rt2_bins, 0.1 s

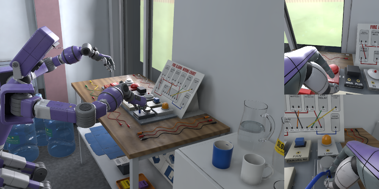R 733 -157 873, 22 46 -86, 91 -42 1, 7, tips 15 31 124, 15 62 125, 6 43 73, -10 40 66. L 715 259 1011, 30 -47 -83, -90 -42 -9, 7, tips 15 -31 125, 16 -62 126, 6 -44 74, -10 -40 66. Base. Camera 63 -1528 1552, 42 83 -36, 90 -44 1

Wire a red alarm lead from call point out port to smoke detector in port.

0 127 126 132 127 126 128 234 128 128 128 128 128 128 128 128 128 128 128 128 128 128 128 128 128 128 236 128 128 128 128 128 128 128 128 128 128 128 128 128 128 128
